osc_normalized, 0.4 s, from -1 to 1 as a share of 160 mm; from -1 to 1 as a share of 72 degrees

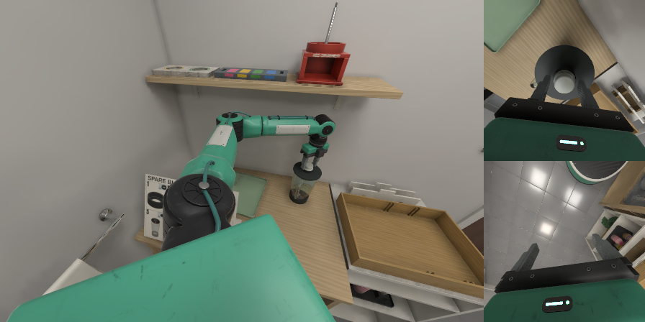R 442 -372 218, 0 0 -100, 0 100 0, 110. L 603 512 242, -1 0 -100, 100 -1 -1, 56. Base. Head 68 39. Camera 86 80 747, 28 72 -63, 93 -37 0

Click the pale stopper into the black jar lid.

[0.000, 0.000, 0.000, 0.000, 0.000, 0.000, -1.00, -0.008, -0.013, 0.171, 0.000, 0.000, 0.000, -0.48, 0.000, 0.000, 0.000, 0.000, 0.000]
